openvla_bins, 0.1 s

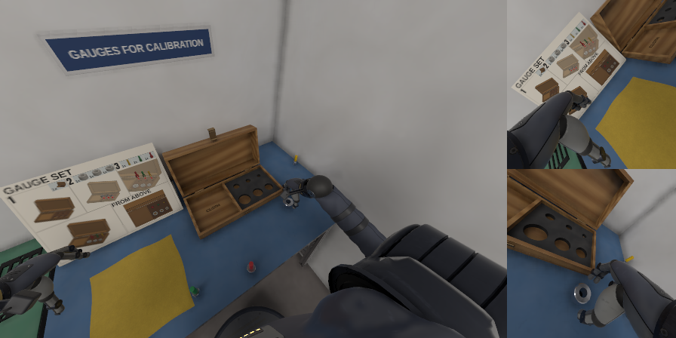R 156 125 713, 0 71 70, -27 -68 69, 61, tips 15 9 124, 24 85 125, 6 85 125, -10 40 67, -21 39 59. L -452 275 421, 0 71 70, 22 69 -69, 96, tips 15 12 123, 21 -106 124, 4 -106 125, -13 -107 122, -28 -104 102. Base. Camera 645, 0 -71 -70

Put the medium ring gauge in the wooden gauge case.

128 134 134 128 128 128 163 128 128 128 128 128 128 128 128 128 128 128 128 128 128 128 128 128 128 128 128 128 255 128 128 128 128 128 128 128 128 128 128 128 128 128 128 128 128 128 128
